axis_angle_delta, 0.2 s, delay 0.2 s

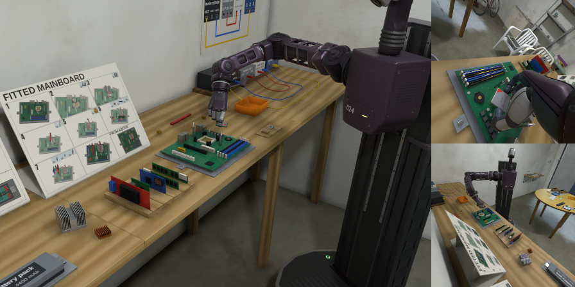R 398 -344 69, -1 0 -100, 54 84 0, 22, tips 13 15 91, 14 62 92, 5 38 52, -8 35 47, -18 35 43. Base. Camera 1029 860 651, -41 -80 -43, -90 43 5

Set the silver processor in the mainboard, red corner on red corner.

position: 4.6 0.1 0.0; rotation: 0.00 -0.02 -1.00 22.2; gripper: 0.7; thumb: 0.1 1.1 -0.3; index: 0.1 -1.1 -0.4; middle: 0.0 0.0 0.0; ring: 0.0 0.0 0.0; little: 0.1 0.0 0.0
base: 0.0 0.0 0.0
